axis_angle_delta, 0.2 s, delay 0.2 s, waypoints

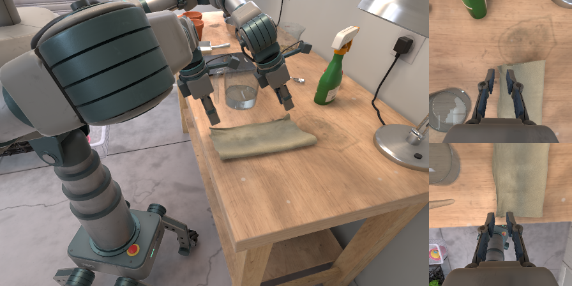R 391 109 949, 28 10 -95, 41 -91 2, 24. L 583 206 950, 43 17 -89, 40 -92 2, 24. Base. Camera 497 -423 1344, -14 73 -67, 98 18 -1

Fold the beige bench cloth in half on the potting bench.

right position: 0.2 0.7 -1.7; rotation: 0.99 -0.15 0.05 0.9
left position: 0.2 0.5 -1.5; rotation: 0.93 -0.36 -0.02 0.4; gripper: 2.5
base: 0.0 0.0 0.0
